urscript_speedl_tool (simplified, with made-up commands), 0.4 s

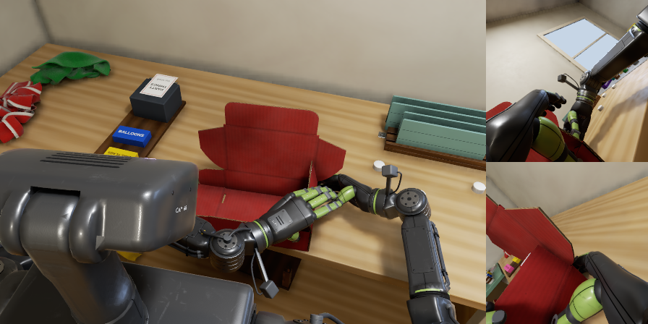R 155 754 628, -94 33 -10, -5 16 99, 96, tips 15 -12 123, 21 99 126, 4 106 126, -13 107 121, -28 104 102. L 146 711 533, 59 62 52, -64 75 -18, 96, tips 18 19 120, 21 -107 124, 4 -107 124, -13 -107 121, -28 -97 106. Base. Camera 1618, -1 71 71, 100 2 0

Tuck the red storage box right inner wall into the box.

right: speedl(in_tool([0.000, 0.000, -0.001, 0.00, 0.01, 0.00]), a=5)
right: rq_move(30)
right: set_thumb([0.000, 0.000, 0.000])
right: set_index([0.000, 0.000, 0.000])
right: set_middle([0.000, 0.000, 0.000])
right: set_ring([0.000, 0.000, 0.000])
right: set_little([0.000, 0.000, 0.000])
left: speedl(in_tool([-0.019, 0.019, 0.024, -0.55, -0.23, -0.32]), a=5)
left: rq_move(54)
left: set_thumb([0.000, -0.020, 0.004])
left: set_index([0.000, 0.044, 0.002])
left: set_middle([0.000, 0.040, 0.001])
left: set_ring([0.000, 0.040, 0.001])
left: set_little([0.002, 0.019, 0.009])
set_base([0.000, 0.000, 0.000])
